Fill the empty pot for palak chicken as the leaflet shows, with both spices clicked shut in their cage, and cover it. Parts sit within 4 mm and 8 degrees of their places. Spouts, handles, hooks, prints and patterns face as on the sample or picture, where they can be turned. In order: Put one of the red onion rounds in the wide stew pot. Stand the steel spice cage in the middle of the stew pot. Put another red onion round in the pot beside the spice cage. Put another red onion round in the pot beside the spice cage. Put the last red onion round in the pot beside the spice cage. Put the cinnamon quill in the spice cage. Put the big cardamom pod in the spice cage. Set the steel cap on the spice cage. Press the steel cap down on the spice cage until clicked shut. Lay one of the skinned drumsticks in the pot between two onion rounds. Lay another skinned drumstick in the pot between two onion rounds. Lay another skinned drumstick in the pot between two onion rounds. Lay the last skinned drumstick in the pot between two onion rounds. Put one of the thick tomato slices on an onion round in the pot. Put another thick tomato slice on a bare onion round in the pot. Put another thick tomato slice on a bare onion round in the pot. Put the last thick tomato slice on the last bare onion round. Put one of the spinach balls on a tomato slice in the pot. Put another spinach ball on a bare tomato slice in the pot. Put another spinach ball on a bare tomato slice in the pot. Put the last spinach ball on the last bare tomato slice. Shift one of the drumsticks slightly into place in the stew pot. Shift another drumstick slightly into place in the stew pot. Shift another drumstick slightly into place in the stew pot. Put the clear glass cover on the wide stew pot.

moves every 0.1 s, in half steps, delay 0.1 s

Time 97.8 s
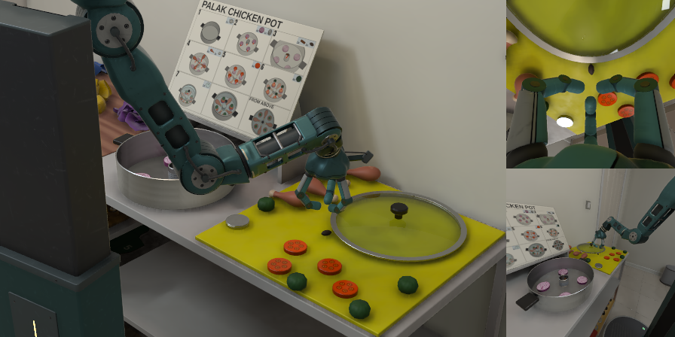C527 R544725639501600501469501405021t500481636i516509636m484509636e476681603

R500516500
R500536500
R500554500
R498564499
R498556499501498498500
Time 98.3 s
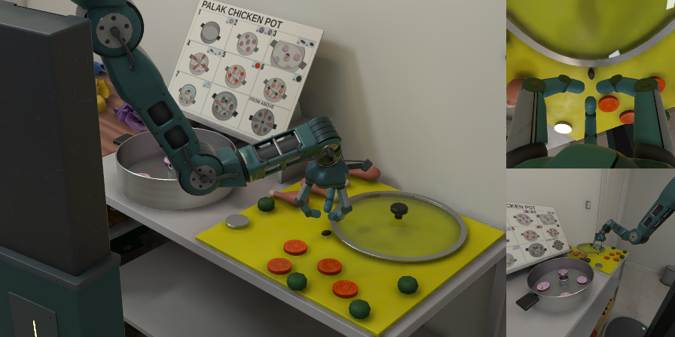C527 R544732639501600500469501405021t500481636i516509636m484509636e475681602

R498538499
R499526497
R501518498
R500508500
hold
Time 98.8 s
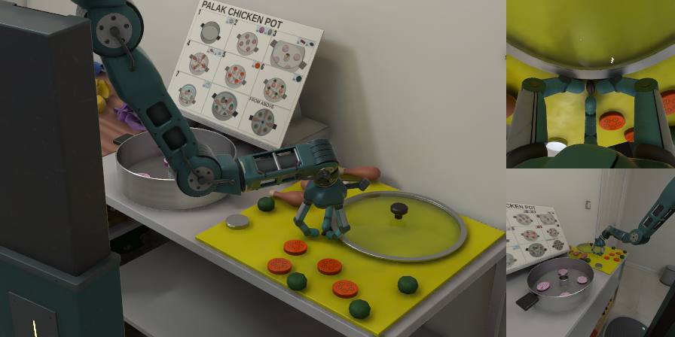C527 R544742639502600501470501405021t500481636i516509636m484509636e475681602

hold
Rt500503500i498499500m502499500
R500500500t500505500i496498500m504498500
Rt500505500
Rt500504500i496498500m504498500
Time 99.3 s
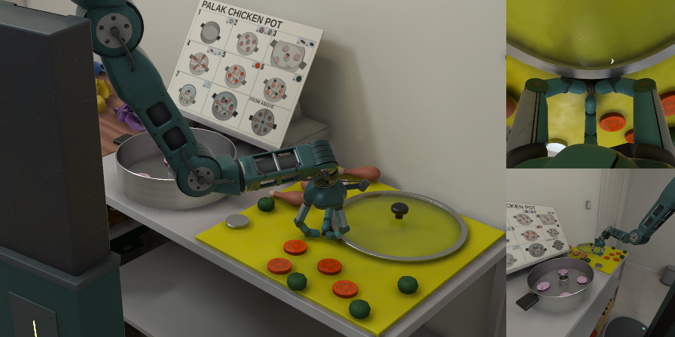C527 R544743639502600501470501405015t500484636i514508636m486508636e475681602

Rt500499500i501500500m504498500
Rm504498500
Rm502499500
Rt500503498i496498498m502499498
hold
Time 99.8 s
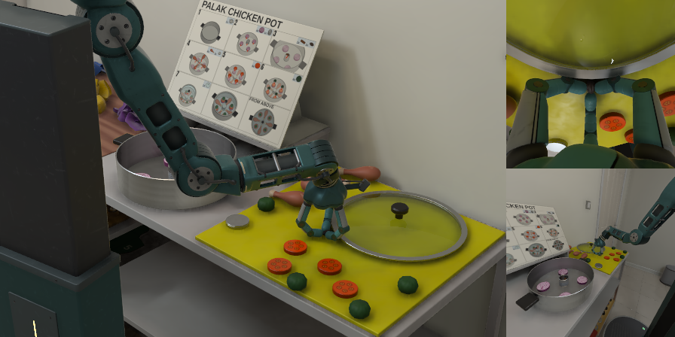C527 R544743639502600501470501405012t500484636i514508636m490506636e475681602

Rt500503499
hold
R497502501499500502500
R494502499498500503500
R492502498
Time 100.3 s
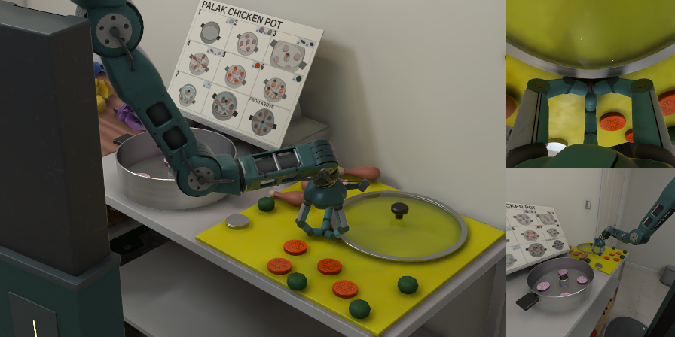C527 R543743639501600500470501405009t500486636i513507636m491505635e475681602

R492504498
hold
hold
hold
R500502500t500501500i498499499
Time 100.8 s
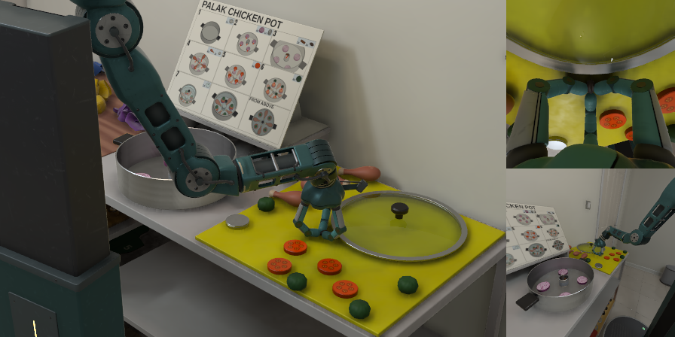C527 R542743638500600500470500405009t500486636i512507636m491505635e474682602

R500500500i499500500
R504500500t500499500i501500500
R509502501t500498500i501501500m499501500
R507504500t500497500i502501500m498501500
R504504500t500497500i503501500m497502500
Rt500497500i503502500m497502500
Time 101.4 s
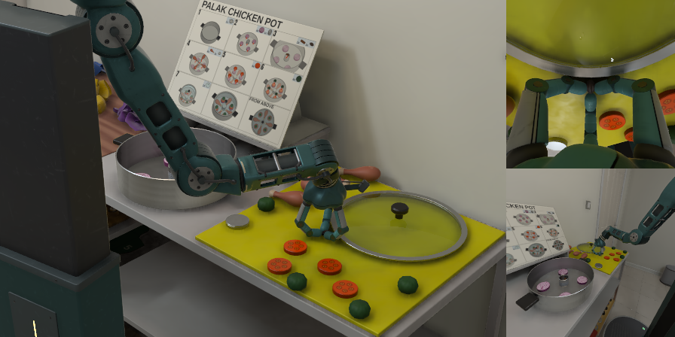C527 R543743638500600500470500405012t500484636i514508636m490506635e475681602

hold
Rt500498500
Ri502501500
Rt500502501i499500501m501500502
Rt500505501i497498501m503499502
hold
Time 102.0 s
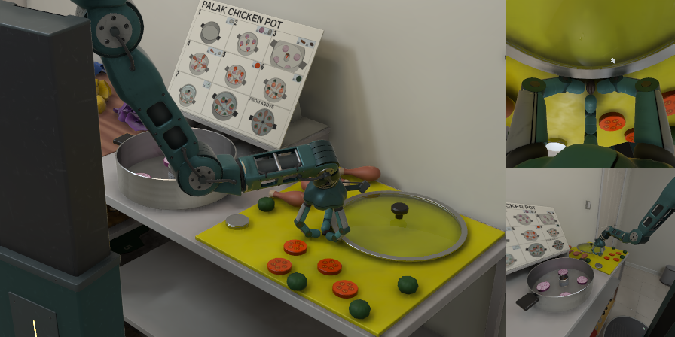C527 R543743639500600500470500405018t500482636i516509636m487507636e475681602

Rt500504500i496498500m504498500
Rt500499500i499500500m504498500
Rt500499500m504498500
Rt500501499i498499499m501499499
Rm499500499
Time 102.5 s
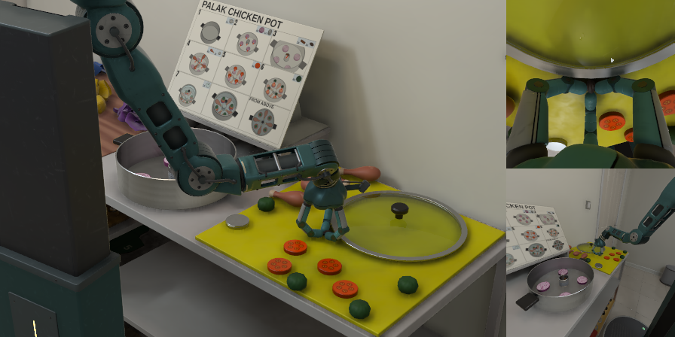C527 R543743639500600500470500405010t500485636i514508636m492504636e475681602

hold
Rm500500499
hold
hold
R498500499i499499500
Rt500499500i499500500
